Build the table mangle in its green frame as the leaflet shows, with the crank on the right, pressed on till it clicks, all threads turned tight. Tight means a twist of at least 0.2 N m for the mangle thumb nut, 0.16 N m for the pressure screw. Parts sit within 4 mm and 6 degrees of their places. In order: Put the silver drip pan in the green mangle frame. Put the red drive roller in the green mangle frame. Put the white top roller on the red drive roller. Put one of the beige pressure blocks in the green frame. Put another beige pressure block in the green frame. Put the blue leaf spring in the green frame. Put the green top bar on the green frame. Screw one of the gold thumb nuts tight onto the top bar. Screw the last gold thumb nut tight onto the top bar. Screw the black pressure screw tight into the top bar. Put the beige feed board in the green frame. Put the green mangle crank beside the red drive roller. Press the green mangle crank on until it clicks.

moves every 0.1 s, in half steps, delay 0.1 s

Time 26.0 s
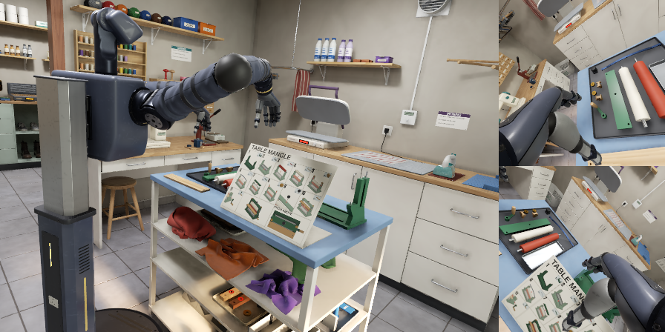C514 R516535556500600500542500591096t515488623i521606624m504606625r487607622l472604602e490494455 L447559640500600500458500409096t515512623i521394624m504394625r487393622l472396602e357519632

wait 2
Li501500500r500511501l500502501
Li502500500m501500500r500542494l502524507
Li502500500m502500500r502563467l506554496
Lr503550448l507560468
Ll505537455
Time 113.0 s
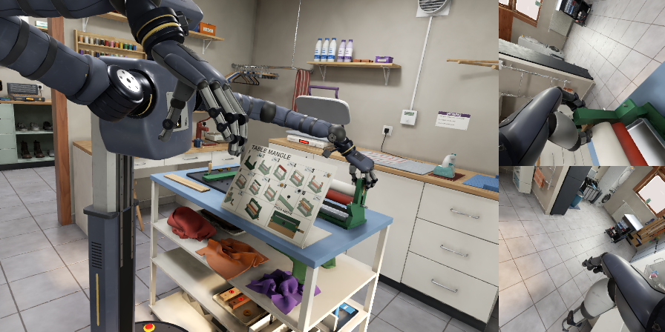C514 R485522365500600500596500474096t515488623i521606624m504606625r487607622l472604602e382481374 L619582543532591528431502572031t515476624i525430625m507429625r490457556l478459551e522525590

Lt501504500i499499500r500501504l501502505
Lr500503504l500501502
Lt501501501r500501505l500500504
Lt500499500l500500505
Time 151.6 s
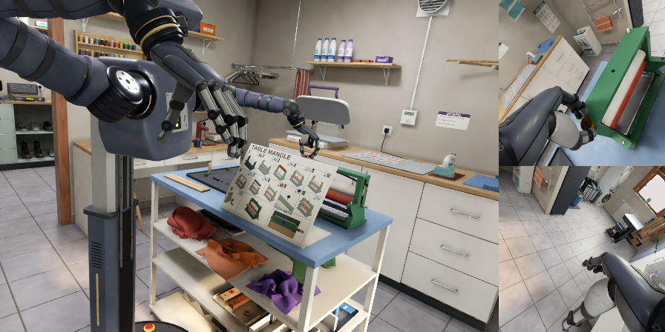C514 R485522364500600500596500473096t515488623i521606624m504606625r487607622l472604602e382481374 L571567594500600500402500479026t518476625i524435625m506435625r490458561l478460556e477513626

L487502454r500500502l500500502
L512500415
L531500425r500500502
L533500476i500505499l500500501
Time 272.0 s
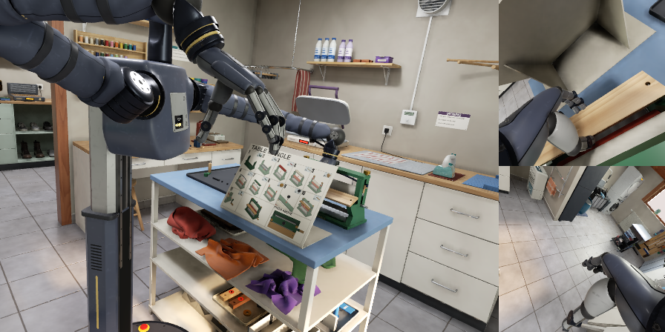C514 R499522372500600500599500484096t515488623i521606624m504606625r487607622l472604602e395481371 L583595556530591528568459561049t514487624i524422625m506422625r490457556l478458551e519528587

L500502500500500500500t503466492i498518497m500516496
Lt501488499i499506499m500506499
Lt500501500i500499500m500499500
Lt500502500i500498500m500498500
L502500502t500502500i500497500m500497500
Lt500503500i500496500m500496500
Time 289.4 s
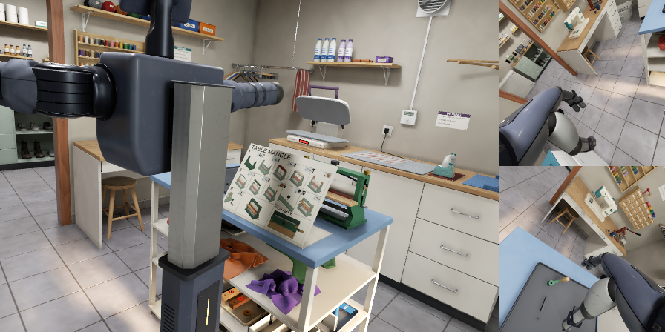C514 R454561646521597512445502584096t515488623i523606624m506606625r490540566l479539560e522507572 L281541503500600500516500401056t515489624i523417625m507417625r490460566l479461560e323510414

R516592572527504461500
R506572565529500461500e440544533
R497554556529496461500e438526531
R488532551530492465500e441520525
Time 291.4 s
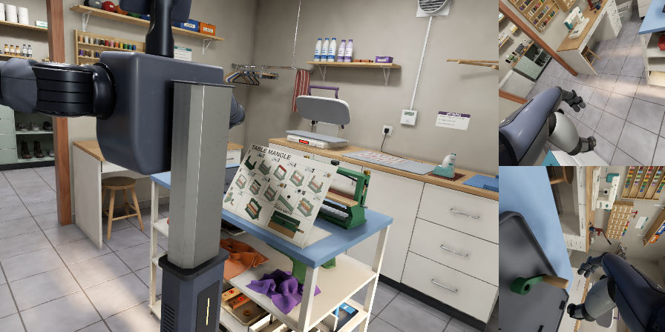C514 R454602677565557550441497581055t515511625i524579626m506582625r490540566l479539560e487531586 L281541503500600500516500401056t515489624i523417625m507417625r490460566l479461560e323510413

Rt500509500i500494500m500495500
Rt500503500i500497500m500496500
Rt500503500
Rt500507499i499495499m500494499r500500499l500500499
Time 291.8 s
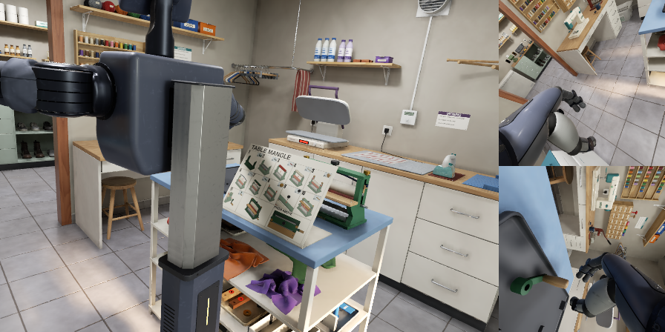C514 R454602677565557550441497580035t515521625i524571626m506572625r490540566l479539560e487531586 L281541503500600500516500401056t515489624i523417625m507417625r490460566l479461560e323510413

Rt500502500i500500499m500499500r499500500
R500502498i500501500m500501500r499500500
R498510498r500500501
R498520498
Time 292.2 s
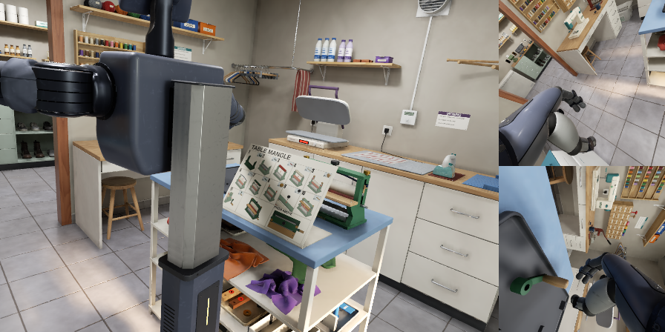C514 R454602677565557550441497580030t515525624i524569625m506569625r490540566l479539559e487531586 L281541503500600500516500401056t515489624i523417625m507417625r490460566l479461560e323510413

R498534498e480512502
R500542498
R498536500l500500501
R500528500
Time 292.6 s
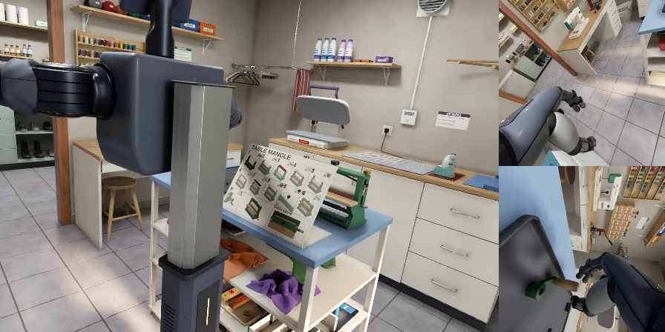C514 R454609676565557550441497580032t515524625i524570625m506570625r490540566l479539559e484534586 L281541503500600500516500401056t515489624i523417625m507417625r490460566l479461560e323510413

R500516498
hold
hold
Rt500505500i500495500m500496500
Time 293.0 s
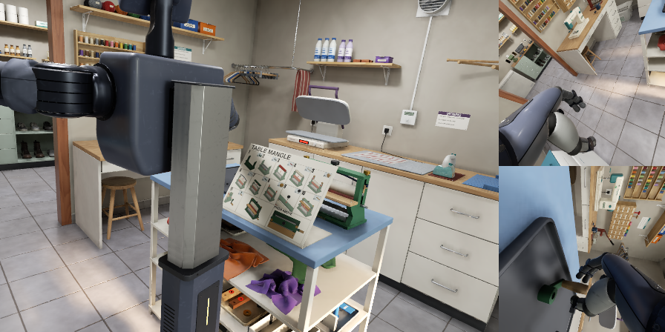C514 R454613676565557550441497580032t515524625i524570625m506570625r490540567l478539560e482536585 L281541503500600500516500401056t515489624i523417625m507417625r490460566l479461560e323510414

Rt500506500m500495500
Rt500506500i500494500m500495500
Rt500505500i500494500m500495500
Rt500505500i500494500m500495500
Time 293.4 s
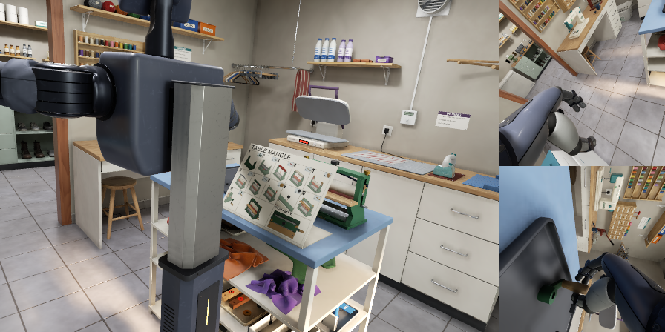C514 R454613676565557550441497580020t515530625i524564626m506565625r490540567l478539560e482536585 L281541503500600500516500401056t515489624i523417625m507417625r490460566l479461560e323510414

Rt500505500i500494500m500495500
Rt500500499i500499500m500497500
Rt500509497i499495498m500497498r500500499l501500499
Rt501517495i498492497m500494497r500500497l501500497
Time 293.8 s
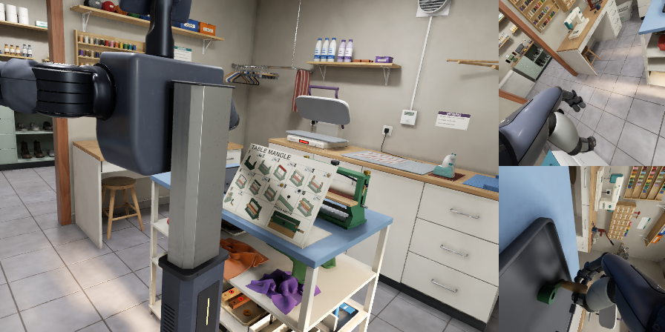C514 R454613676565557550441497580016t515530625i524561626m506561626r490540567l478539560e482536585 L281541503500600500516500401056t515489624i523417625m507417625r490460566l479461560e323510414

Rt502523492i498490496m500492496
Rr500500497l501500497
Ri498489496m499491496r500500497
Rt502520493r500500497l500500498
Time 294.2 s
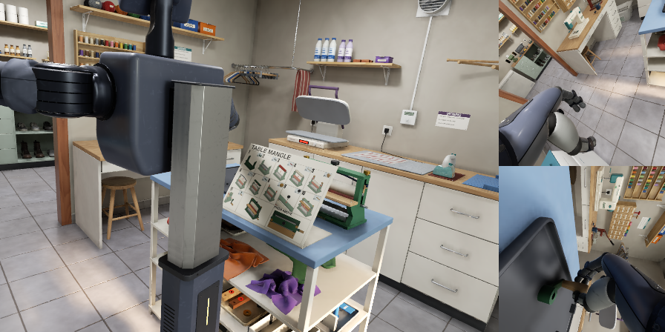C514 R454613676565557550441497580013t515533624i524561625m507561625r490540563l479540556e482536585 L281541503500600500516500401056t515489624i523417625m507417625r490460566l479461560e323510414

Rr500500497l500500498
hold
R500496500r500501497l500501498
R500482500
R500464500r500501497l500501498
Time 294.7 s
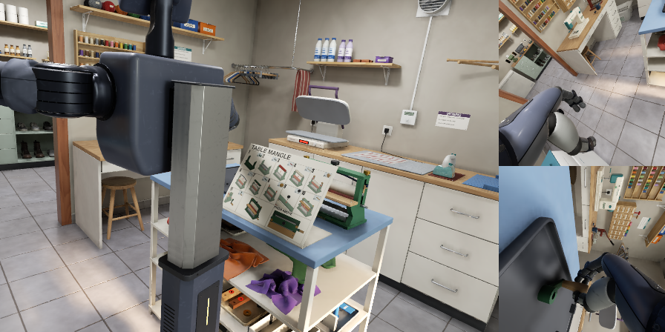C514 R454613676565557550441497580013t515533624i523561625m506561625r490540559l479540554e482536585 L281541503500600500516500401056t515489624i523417625m507417625r490460566l479461560e323510414

R496440496500504504500
R491420489495508509500
R477416473483514522500r499501499l500501499
R463420457472522535500
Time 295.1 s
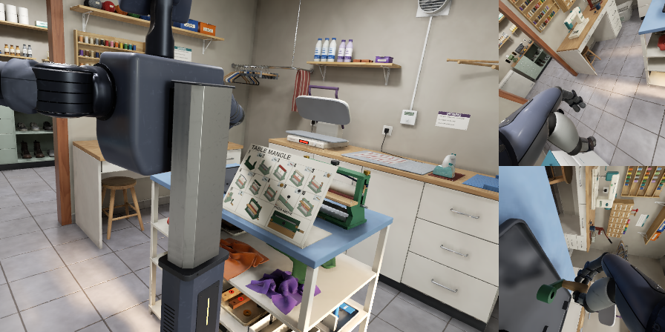C514 R453601675564560548443496582013t515533624i523561625m506561625r490541557l478541552e488530586 L281541503500600500516500401056t515489624i523417625m507417625r490460566l479461560e323510414

R452422448465528542500
R446422443462532546500r500502499
R447424439460534548500
R449426440460534550500
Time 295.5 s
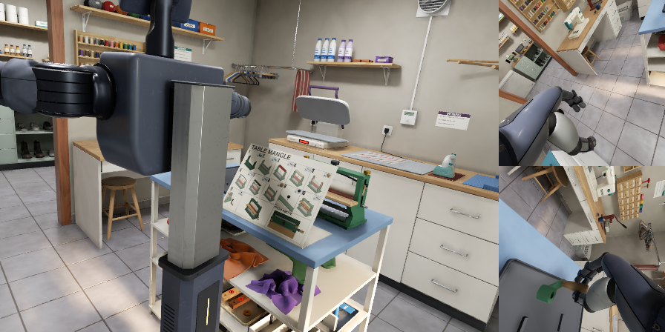C514 R443585664548585519460502592013t515533624i523561625m506561625r490542556l478542551e493522586 L281541503500600500516500401056t515489624i523417625m507417625r490460566l479461560e323510414

R451426440460532550500e508472501
R451428440460532550500
R451430440458534549500
R451430440458534549500
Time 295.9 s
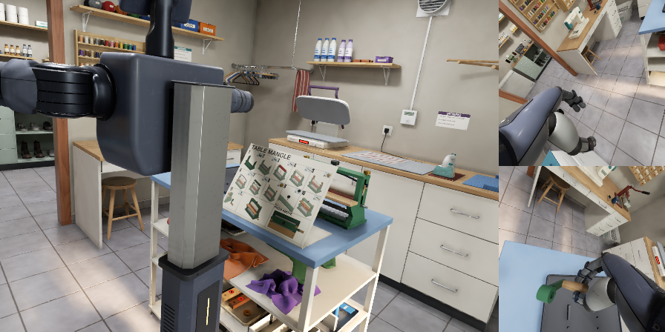C514 R431570649514598484479518596013t515533624i523561625m506561625r490543556l478542551e496516586 L281541503500600500516500401056t515489624i523417625m507417625r490460566l479461560e323510414

R451432438460534550500
R451434438460532548500
R456440442463530544500
R461448451467526540500
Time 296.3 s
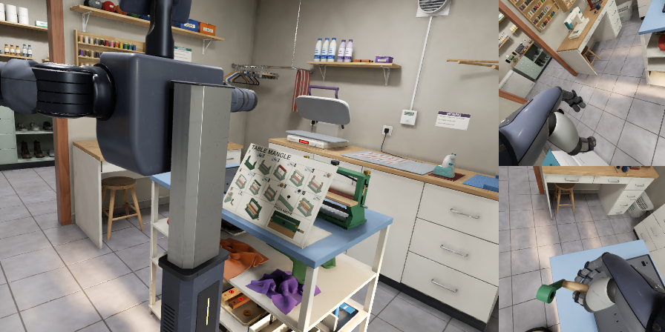C514 R419555635473587458491541591013t515533624i523561625m506561625r490543556l478542551e499515585 L281541503500600500516500401056t515489624i523417625m507417625r490460566l479461560e323510414

R472464464476520529500
R482478478484512518500
R491490491
R496496498498502504500
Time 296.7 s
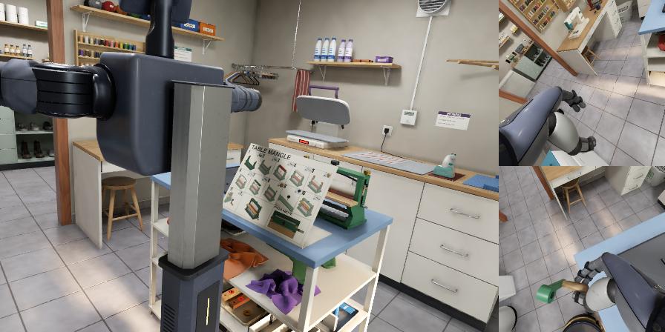C514 R412546626449570450494555583013t515533624i523561625m506561625r490543556l478542551e503514583 L281541503500600500516500401056t515489624i523417625m507417625r490460566l479461560e323510414

hold
hold
hold
B494500497
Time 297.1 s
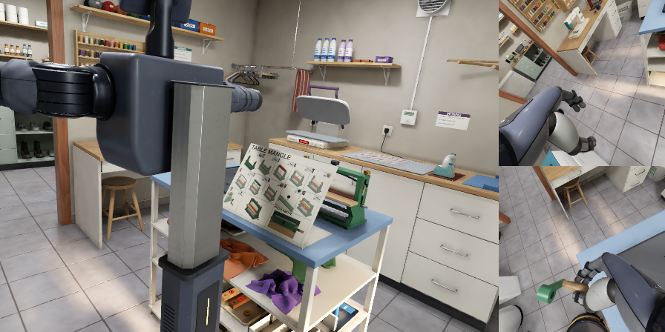C514 R411545626447569450493556583013t515533624i523561625m506561625r490543556l478542551e504514583 L281541503500600500516500401056t515489624i523417625m507417625r490460566l479461560e323510414

B485500491
B474500484
B464501477
R513494495 L513492495 B455501472
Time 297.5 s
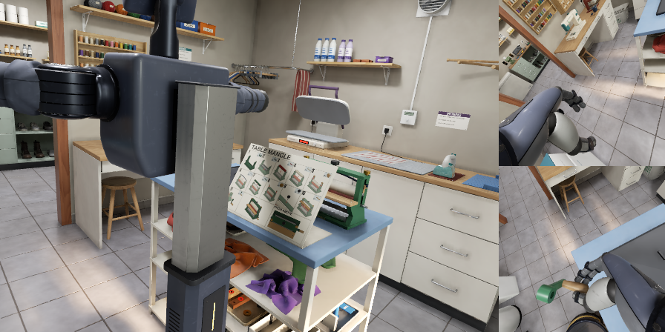C514 R422546623446569451496556583013t515533624i523561625m506561625r490543556l478542551e511514578 L288542504501600500513500401056t515489624i523417625m507417625r490460566l479461560e327510413

B447502468
R504498496 L502498498 B441502465
B437502463
B434502463
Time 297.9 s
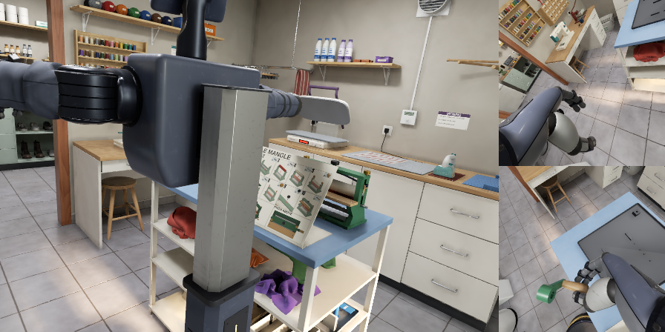C514 R460546610441569457504556583013t515533624i523561625m506561625r490543556l478542551e541514558 L314541505500600500503500400056t515489624i523417625m507417625r490460566l479461560e342510412

B433502461
B434503461
B437503462
B442502467
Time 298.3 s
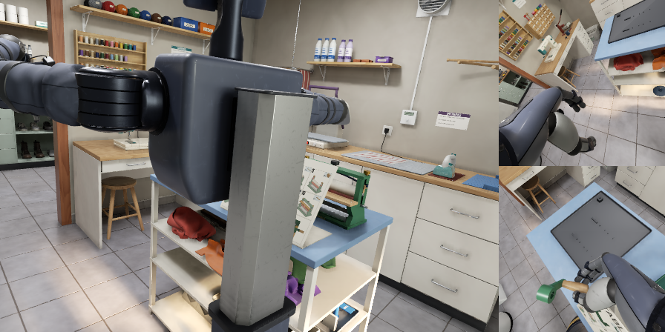C514 R502545589436568464514556582013t515533624i523561625m506561625r490543556l478542551e576514529 L344540503500600500491500400056t515489624i523417625m507417625r490460566l479461560e360510407

B448502472
B456501475
B465501480
B475501486
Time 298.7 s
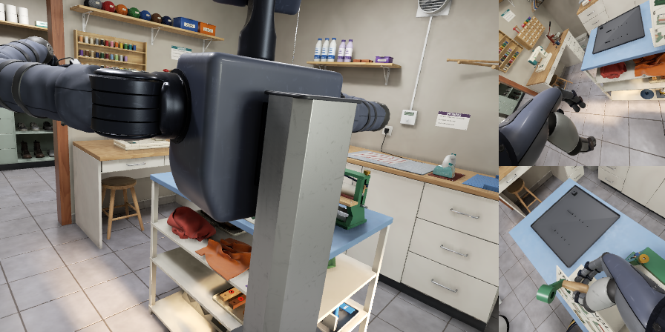C514 R530545571434568470521556580013t515533624i523561625m506561625r490543556l478542551e601514503 L366540499500600500483500402056t515489624i523417625m507417625r490460566l479461560e375510402

R493502505 L496504504 B486501492
B495500496
B500500490
B501500477
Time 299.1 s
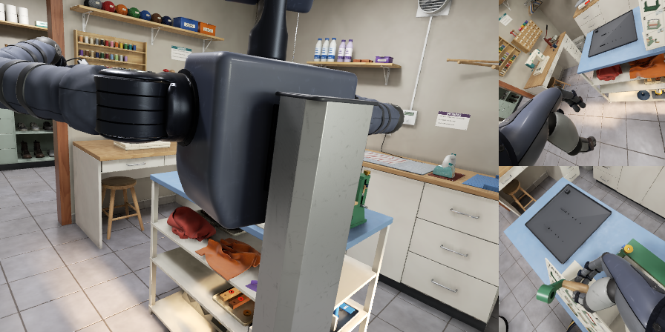C514 R537545566433568472523556580013t515533624i523561625m506561625r490543556l478542551e608514494 L371540498500600500480500402056t515489624i523417625m507417625r490460566l479461560e379510399

R504500500 L502498502 B500500462
R512498497 B500500450
L512494499 B500500440
R506500499 L506498501 B500500433
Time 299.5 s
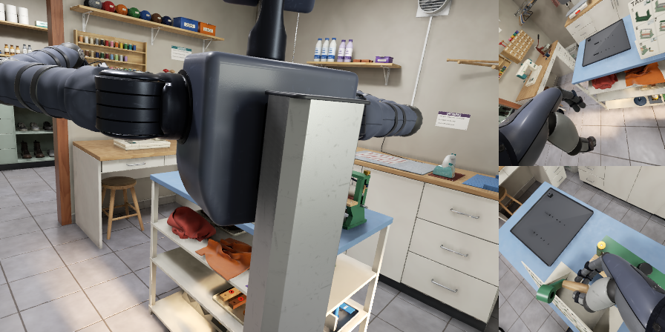C514 R558545562430569480533556576013t515533624i523561625m506561625r490543556l478542551e618514484 L385541515500600500469500405056t515489624i523417625m507417625r490460566l479461560e381510413

B500500429
B500500426
B500500425
L502498498 B500500427
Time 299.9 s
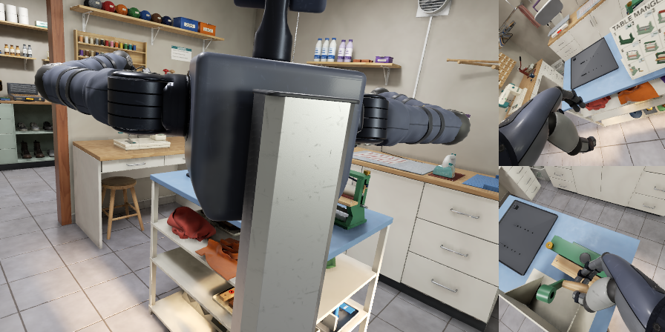C514 R595545549427569495549556567013t515533624i523561625m506561625r490543556l478542551e636514460 L416541540500600500449500414056t515489624i523417625m507417625r490460566l479461560e389510441

B500501432
B500501440
B500501449
B501501460
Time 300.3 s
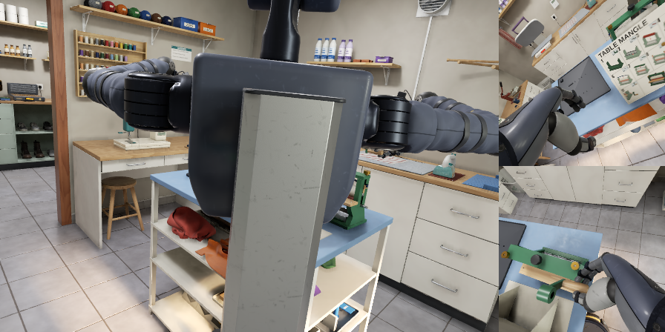C514 R626546529428568510561556556013t515533624i523561625m506561625r490543556l478542551e648514433 L448541556500600500433500426056t515489624i523417625m507417625r490460566l479461560e403510465

R496498502 L494500497 B501501472
R496498504 B500501486
R496498504 L494500499
hold
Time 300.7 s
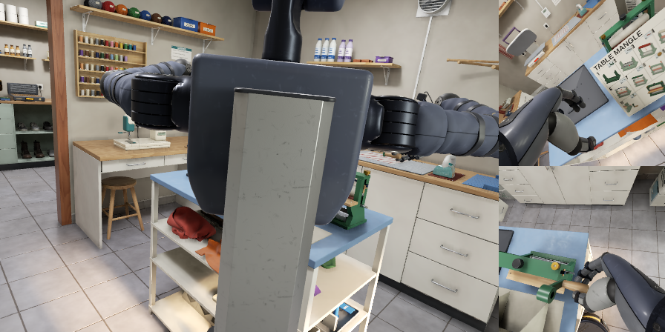C514 R635546521429568515565556552013t515533624i523561625m506561625r490543556l478542551e651514421 L460541560500600500428500431056t515489624i523417625m507417625r490460566l479461560e410510475

hold
hold
hold
hold
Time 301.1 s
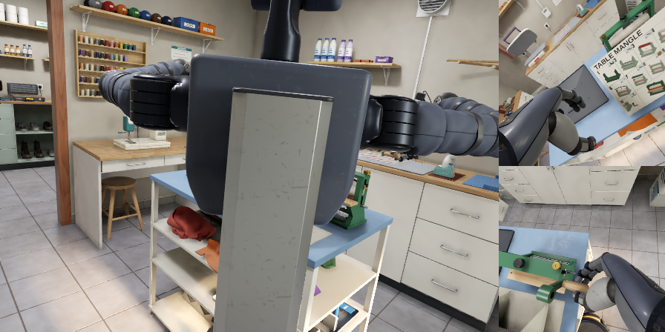C514 R634545522429569515565556552013t515533624i523561625m506561625r490543556l478542551e651514421 L459541560500600500428500431056t515489624i523417625m507417625r490460566l479461560e409510475

hold
hold
R495510495
R493526489
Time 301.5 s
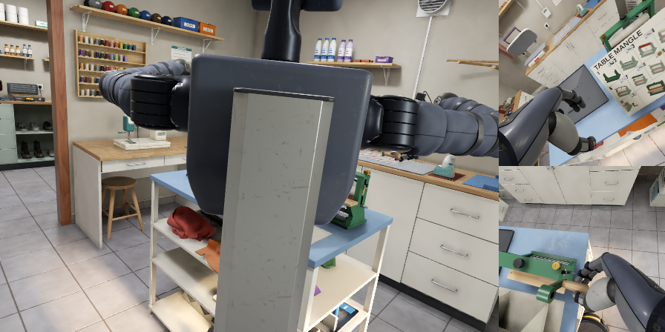C514 R634545522429569515565556552013t515533624i523561625m506561625r490543556l478542551e651514421 L459541560500600500428500431056t515489624i523417625m507417625r490460566l479461560e409510475

R486552480
R481574474502500502500
R477594469
R476606467502500502500
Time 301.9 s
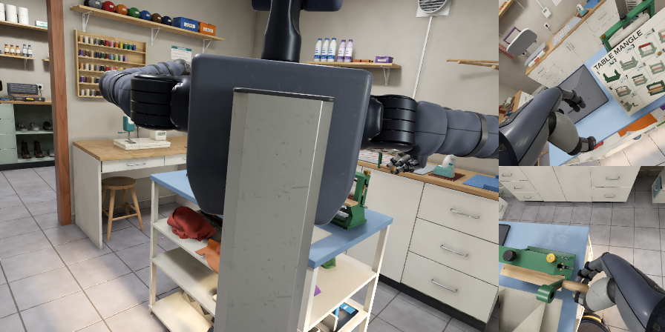C514 R631559517428568515564556553013t515533624i523561625m506561625r490543556l478542551e652515416 L459541560500600500428500431056t515489624i523417625m507417625r490460566l479461560e409510475

R481614476502500502500
R491616489
R503618506502500502500
R512616522504500502500
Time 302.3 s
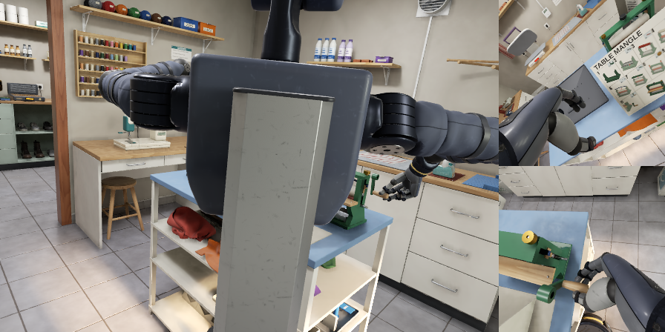C514 R627584513427567516563556553013t515533624i523561625m506561625r490543556l478542551e652516413 L459540560500600500428500431056t515489624i523417625m507417625r490460566l479461560e409510475

R521614531
R526608537e481550562
R529592542502502500500
R531570546
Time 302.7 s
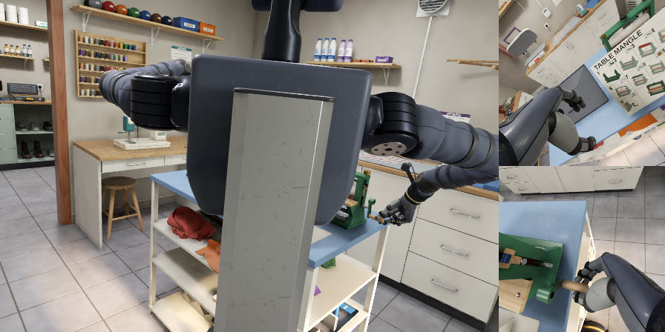C514 R632608520426565516562557554013t515533624i523561625m506561625r490543556l478542551e649526424 L459541560500600500428500431056t515489624i523417625m507417625r490460566l479461560e409510475

R524544537
R517522526
R511506513
hold
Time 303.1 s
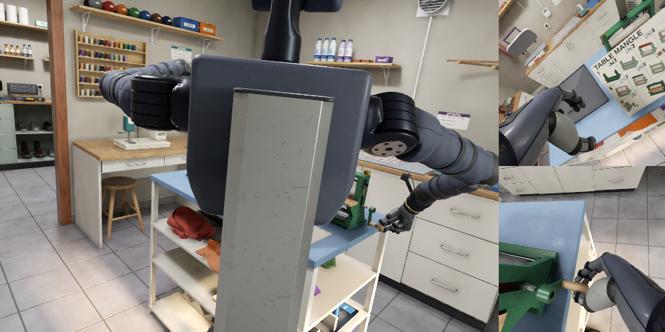C514 R637617528426565517562557554013t515533624i523561625m506561625r490543556l478542551e644535434 L459541560500600500428500431056t515489624i523417625m507417625r490460566l479461560e409510475

hold
hold
R494498503
R489496507502500498500
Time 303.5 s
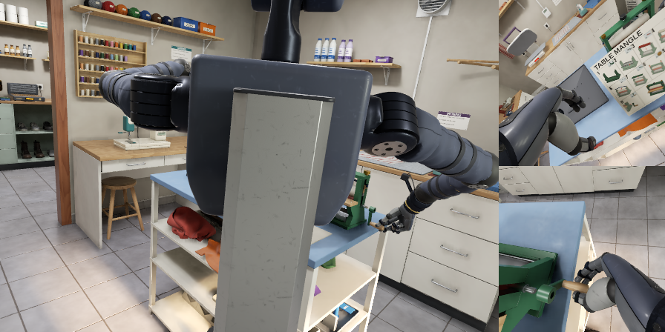C514 R637617528426565517562556554013t515533624i523561625m506561625r490543556l478542551e644536435 L459541560500600500428500431056t515489624i523417625m507417625r490460566l479461560e409510475

R489496507
R493496505
R495498505
R498498504
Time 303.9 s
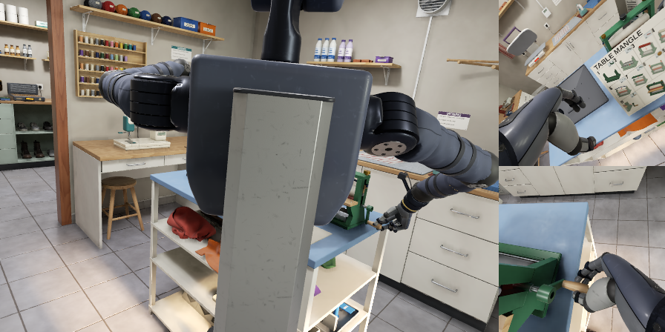C514 R635616529427566518563555555013t515533624i523561625m506561625r490543556l478542551e644535435 L459541560500600500428500431056t515489624i523417625m507417625r490460566l479461560e409510475

R498500502
R496500502
R496502500
R498502502
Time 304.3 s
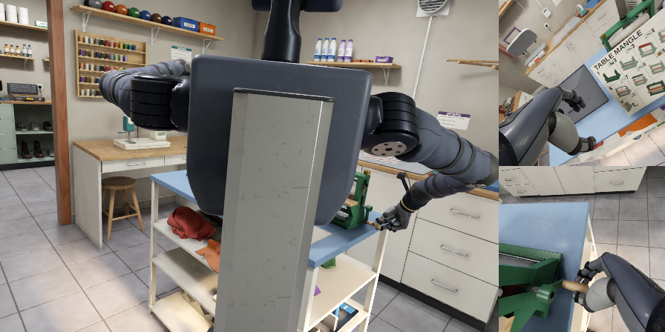C514 R634616530427566518563555555013t515533624i523561625m506561625r490543556l478542551e643536436 L459541560500600500428500431056t515489624i523417625m507417625r490460566l479461560e409510475

R496500504
R493498507
R491498511
R491498511
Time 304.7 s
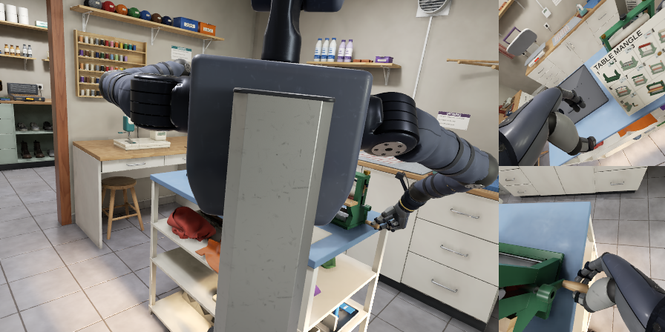C514 R633617531427565518563555555013t515533624i523561625m506561625r490543556l478542551e643536436 L459541560500600500428500431056t515489624i523417625m507417625r490460566l479461560e409510475

R493498505
hold
hold
hold
R500500500500498500500t501510497i499494498m500496498
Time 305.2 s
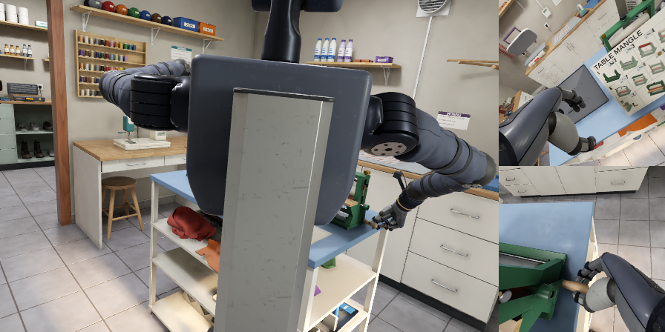C514 R632616532427566518563555555013t515533624i523561625m506561625r490543556l478542551e642536437 L459541560500600500428500431056t515489624i523417625m507417625r490460566l479461560e409510475

Rt499500500i500499500m500499500
Rt500499500i500502500m500502500
Rt500498500i500503500m500503500
Rt500497500i500504500m500504500
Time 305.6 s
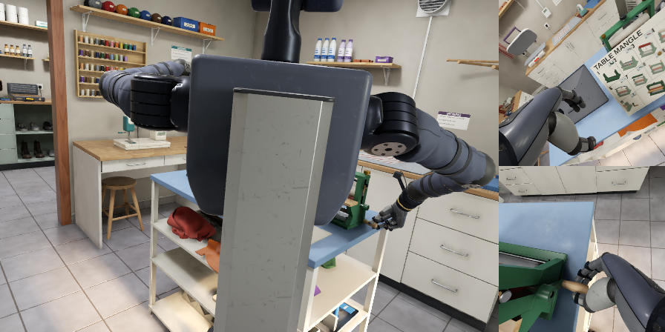C514 R632616532426565517562555555016t515531625i523562626m506562625r490543556l478542551e642537438 L459541560500600500428500431056t515489624i523417625m507417625r490460566l479461560e409510475

Rt500492500i500507500m500508500r500499502l500499501
Rm500506500r500496504l500500503
Rr500499505l500499503
Rm501501500r500499503l501498506
